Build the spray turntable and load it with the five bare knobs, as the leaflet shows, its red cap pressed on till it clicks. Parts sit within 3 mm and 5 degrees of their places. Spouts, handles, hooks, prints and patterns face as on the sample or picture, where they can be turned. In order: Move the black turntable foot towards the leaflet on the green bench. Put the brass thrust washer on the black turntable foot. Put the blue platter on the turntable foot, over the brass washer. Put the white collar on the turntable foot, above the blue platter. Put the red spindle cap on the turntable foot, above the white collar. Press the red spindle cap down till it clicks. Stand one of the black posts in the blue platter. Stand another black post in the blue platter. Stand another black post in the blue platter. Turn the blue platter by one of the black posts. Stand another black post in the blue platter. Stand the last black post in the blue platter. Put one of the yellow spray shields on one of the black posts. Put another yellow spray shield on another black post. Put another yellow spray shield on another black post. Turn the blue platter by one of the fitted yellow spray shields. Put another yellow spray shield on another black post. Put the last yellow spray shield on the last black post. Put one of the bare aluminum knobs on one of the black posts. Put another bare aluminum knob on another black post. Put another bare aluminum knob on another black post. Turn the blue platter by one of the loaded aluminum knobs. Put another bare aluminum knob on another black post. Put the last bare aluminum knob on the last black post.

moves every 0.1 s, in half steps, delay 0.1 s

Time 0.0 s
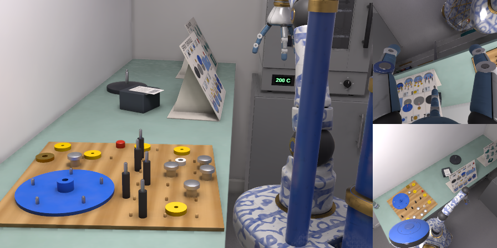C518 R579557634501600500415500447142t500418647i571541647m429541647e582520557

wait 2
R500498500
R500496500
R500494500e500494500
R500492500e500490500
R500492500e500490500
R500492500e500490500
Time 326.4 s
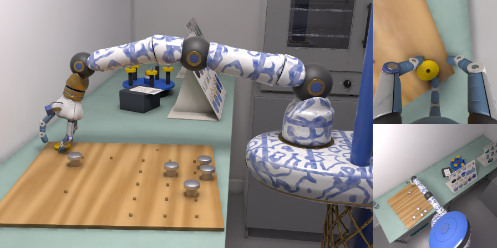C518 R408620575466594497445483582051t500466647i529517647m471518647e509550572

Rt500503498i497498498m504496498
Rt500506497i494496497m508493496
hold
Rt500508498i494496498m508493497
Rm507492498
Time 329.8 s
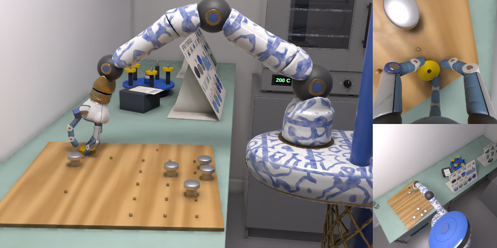C518 R428621570466594496445483582041t500468646i519511644m473518646e520522568

Rt500498500i502501500m498501500
Rt500498500i503502500m497501500
Rt500496500i503502500m497501500
Rt500489501i512507502m490503501
Rt500486501i514508502m488504500
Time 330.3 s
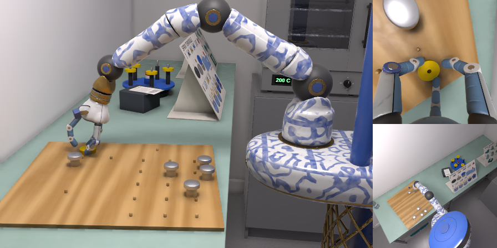C518 R428621570466594496445483582045t500467646i521512644m472520646e520522568

Rt500486501i512507502m486504500
Rt500488501i507504501m487503500
Rt500490501i504502501m489502501
Rm491501501
R502500500t500500501i499499500m500498501
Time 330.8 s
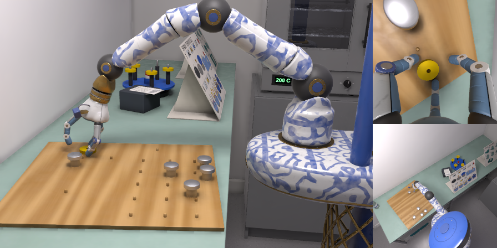C518 R428620570466594496445483582071t500454646i536520646m461523646e520522568

R502490500t500510499i488493498m512492499
R500476500501496496500t500523495i476486492m526485493
R500466498502490490500t500532490i466481484m537479484
R502468500505486485500t500494501i511506502m492505502
R506472501507482479500m481511506
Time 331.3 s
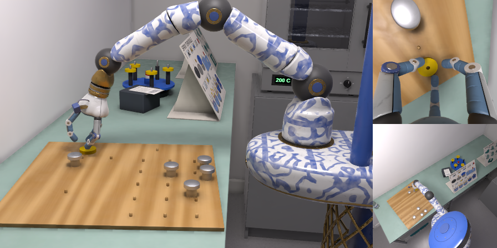C518 R428616570470595496441485579026t500474642i515509640m482510641e521521568

R508482502505478477500i526515509
R510496502505478477500
R508508502507480475500
R502518500507480475500
R500518500504484482500
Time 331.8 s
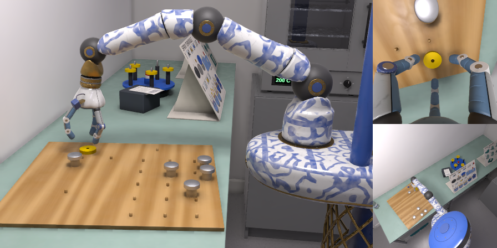C518 R431613571494600499424496564068t500457646i536521647m464521647e513536568

R500510502502492492500
hold
R500500500
hold
hold
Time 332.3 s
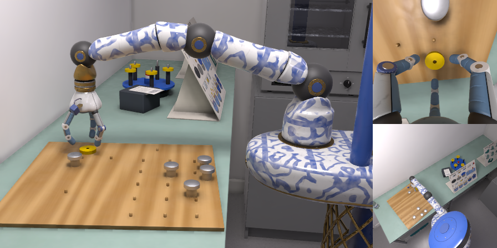C518 R431615571500600500420500560068t500457646i536521647m464521647e512540569

hold
R500520500t500505500i496498500m504498500
R500538502500502500500
R500536502i496498500m504498500
R500526500t500503500i495497499m505497499
R500512500t500512497i484491495m516491495
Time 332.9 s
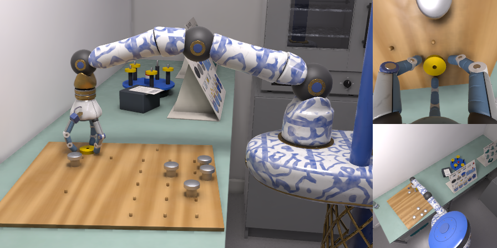C518 R431622571500600500420500561060t500462646i533519647m467519647e511542569

Rt500503499i496498499m504498499
R500506500t500508498i492495498m509495498
Rt500495502i508505503m493504503
Rt500494502i508505502m492505502
Rt500493503i510506503m490506503
